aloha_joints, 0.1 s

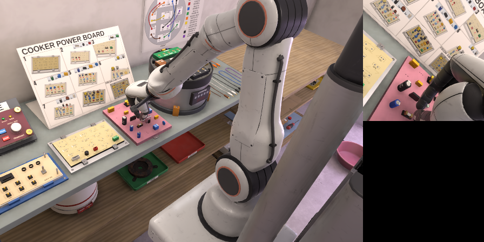R joints 8 6 137 -132 8 117, 557 -82 55, 4 -20 -98, 100 -3 5, 0, tips 20 56 175, 23 77 177, 9 62 94, -14 58 84, -31 58 75. Torso joints 471. Base. Camera -111 488 780, 49 -60 -64, -69 -71 15
[0.132, 0.113, 2.392, -2.300, 0.143, 2.034, 0.00, 0.020, 0.056, 0.175, 0.023, 0.077, 0.177, 0.009, 0.062, 0.094, -0.014, 0.058, 0.084, -0.031, 0.058, 0.075, 0.471, 0.000, 0.000, 0.000]

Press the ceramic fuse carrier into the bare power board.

[0.145, 0.138, 2.397, -2.655, 0.148, 2.348, 0.03, 0.021, 0.049, 0.176, 0.023, 0.084, 0.178, 0.009, 0.061, 0.100, -0.014, 0.057, 0.092, -0.030, 0.055, 0.084, 0.471, 0.000, 0.000, 0.000]
